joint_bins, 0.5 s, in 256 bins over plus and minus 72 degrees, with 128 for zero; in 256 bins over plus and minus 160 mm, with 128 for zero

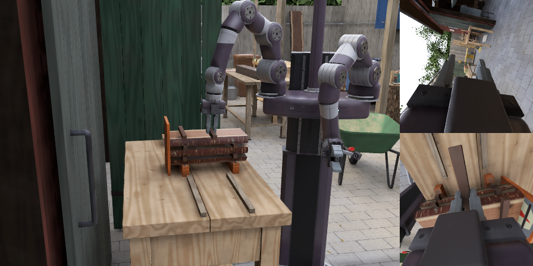R joints 45 10 37 112 -4 18 -62, 276 -414 212, 3 -6 -100, 36 -93 7, 17. L joints -37 47 69 79 38 -101 -81, 450 62 170, 100 0 -1, -1 0 -100, 46. Torso joints 892. Base. Camera 1822 -126 630, -94 -20 -26, -21 98 0

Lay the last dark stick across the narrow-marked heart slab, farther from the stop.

164 104 135 165 135 113 84 0 128 130 128 126 128 128 128 123 131 128 128 128
